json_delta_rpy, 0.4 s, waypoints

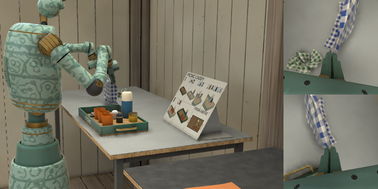R 466 -20 180, 36 30 -88, 93 -10 35, 2. L 462 222 179, 36 -28 -89, -93 -12 -34, 2. Base. Camera -256 -2318 556, 36 91 -19, 93 -37 0

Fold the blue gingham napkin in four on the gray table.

{"right": {"position": {"x": -50.7, "y": -0.4, "z": -39.1}, "rotation": {"roll": -0.2, "pitch": -0.5, "yaw": 0.0}, "grip": 0.01}, "left": {"position": {"x": -51.6, "y": -0.6, "z": -39.3}, "rotation": {"roll": -0.1, "pitch": -0.6, "yaw": 0.4}, "grip": 0.01}, "base": {"forward": 0.0, "left": 0.1, "turn_left": 0.0}}
